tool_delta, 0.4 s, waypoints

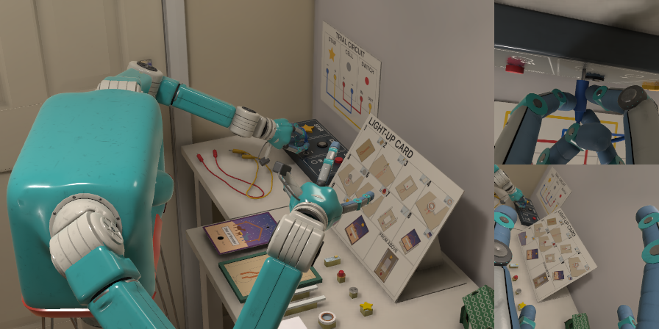R 123 727 1198, 30 11 95, 94 12 -31, 126, tips 0 -73 123, 72 0 123, 0 72 123, -72 0 123. L 143 1090 2037, 79 49 37, -60 70 37, 0, tips 0 20 123, 10 0 122, 0 17 79, -14 0 124. Base. Camera 1159, -1 50 87, 100 2 0

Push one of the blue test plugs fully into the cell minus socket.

R500500500 L502503502t500500500i498500499m500500500r502500499 B499500500
